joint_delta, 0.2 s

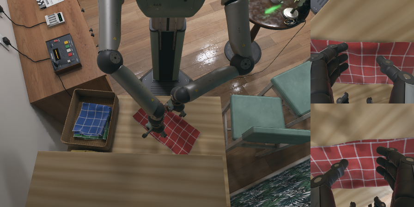R joints 79 4 -127 63 -51 5 -74, 557 -60 825, 1 0 -100, -65 -76 0, 56, tips 0 -38 145, 23 36 147, 0 36 146, -23 36 147. L joints 57 17 -92 84 -74 -30 22, 438 47 825, 0 0 -100, 66 75 1, 57, tips 0 38 145, 23 -36 147, 0 -37 146, -23 -36 146. Torso joints 882. Base. Camera 871 -33 2008, -38 -3 -93, -2 100 -3

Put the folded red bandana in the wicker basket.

R499490492486505511474499t500500500i500501500m500500500r500500500 L496486504486496496529499t500501500m500500500r500500500 B500500500
